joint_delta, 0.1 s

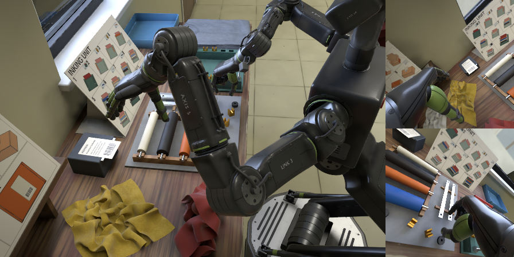R joints 102 22 -91 121 64 -87 89, 413 6 101, 0 -1 -100, 98 19 0, 23, tips 16 21 124, 15 73 125, 6 43 74, -10 40 66, -22 39 59. L joints 125 75 -75 97 83 -107 31, 400 448 329, 1 0 -100, -97 -25 -1, 96, tips 15 12 123, 21 -106 124, 4 -106 125, -13 -107 122, -28 -104 102. Torso joints 285. Base. Camera -40 888 829, 41 -61 -67, -85 -52 -5

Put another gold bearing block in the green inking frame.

R495405503490497453582499t500500500i500500500m500500499r500500500l500500500 B500500500
